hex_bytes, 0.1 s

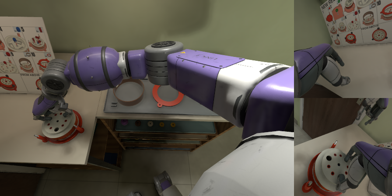R -336 490 199, 2 100 -2, -97 1 -25, 26, tips 15 18 107, 16 75 108, 7 43 68, -10 42 60. L -533 400 137, 0 100 0, 64 0 -77, 22, tips 15 -21 124, 15 -72 125, 6 -43 74, -10 -40 66. Base. Head -29 60. Camera 532, 0 86 51, 100 0 0

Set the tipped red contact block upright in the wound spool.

8018017FA800800800B48800800800800800800800800800800800800800800800800800800C6F800800800800800800800800800800800800800800800800800
